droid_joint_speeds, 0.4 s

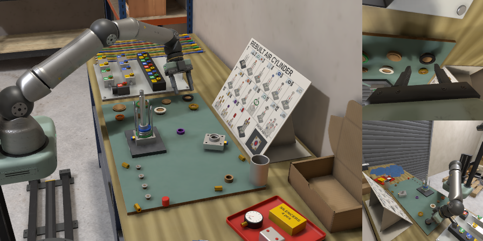R joints -17 57 20 58 -49 84 -58, 671 186 920, 11 -54 -83, 98 20 -1, 61. Torso joints 487. Base. Camera 242 -1351 1667, 23 84 -49, 96 -27 -1

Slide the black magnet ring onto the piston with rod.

[-0.05, 0.08, 0.00, -0.12, -0.04, -0.01, -0.12, 0.45, 0.000, 0.000, 0.000, 0.000]
